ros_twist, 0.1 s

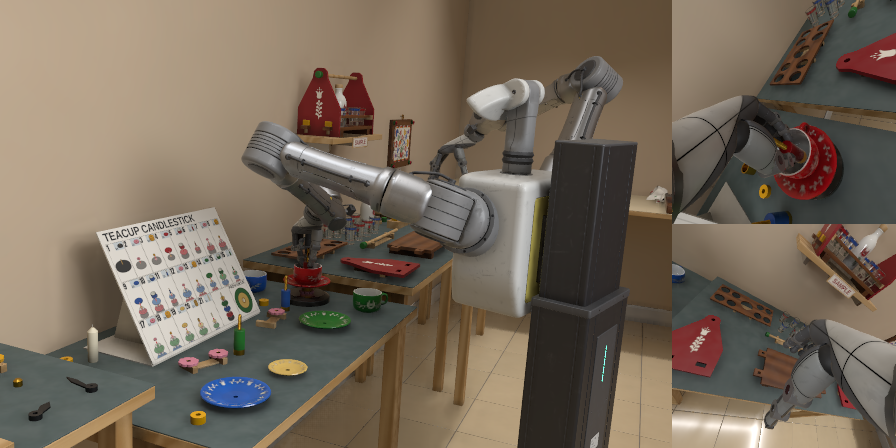R 502 -486 332, 0 0 -100, 100 0 0, 104, tips 9 -10 133, 25 112 135, 7 113 135, -11 113 131. L 650 -11 111, 0 1 -100, -93 38 0, 16, tips 16 -35 134, 26 -67 135, 7 -67 135, -11 -44 66. Base. Camera -584 1363 570, 63 -76 -19, -76 -64 5

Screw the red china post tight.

right_twist: {linear: {x: 0.000, y: 0.000, z: 0.000}, angular: {x: 0.00, y: 0.00, z: 0.00}}
right_gripper: {position: 0.104}
right_thumb: {thumb_x: 0.000, thumb_y: 0.000, thumb_z: 0.000}
right_index: {index_x: 0.000, index_y: 0.000, index_z: 0.000}
right_middle: {middle_x: 0.000, middle_y: 0.000, middle_z: 0.000}
right_ring: {ring_x: 0.000, ring_y: 0.000, ring_z: 0.000}
left_twist: {linear: {x: -0.001, y: -0.007, z: 0.001}, angular: {x: 0.02, y: 0.00, z: -1.31}}
left_gripper: {position: 0.001}
left_thumb: {thumb_x: 0.000, thumb_y: 0.000, thumb_z: 0.000}
left_index: {index_x: 0.000, index_y: 0.000, index_z: 0.000}
left_middle: {middle_x: 0.000, middle_y: 0.000, middle_z: 0.000}
left_ring: {ring_x: 0.000, ring_y: -0.010, ring_z: -0.011}
cmd_vel: {linear: {x: 0.000, y: 0.000}, angular: {z: 0.00}}
